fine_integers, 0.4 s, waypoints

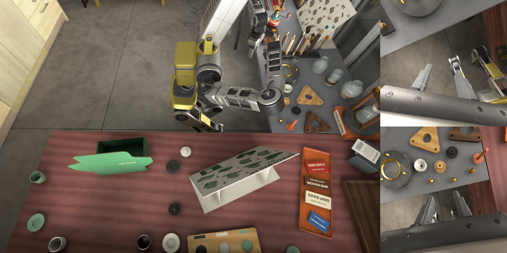R 403 -90 213, 37 0 -93, 1 -100 0, 40. L 322 150 172, 7 0 -100, -57 -82 -4, 50. Base. Camera 4 -797 1014, -4 46 -89, 100 4 -3
40334,-9021,21328,-30827,-98,-5998,4022,32240,15013,17203,-29728,9388,-1106,4982,0,0,0

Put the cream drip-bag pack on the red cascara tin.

40311,-9021,21337,-30824,-99,-6010,4022,32155,15037,17204,-29792,9231,-1136,4982,6965,0,0
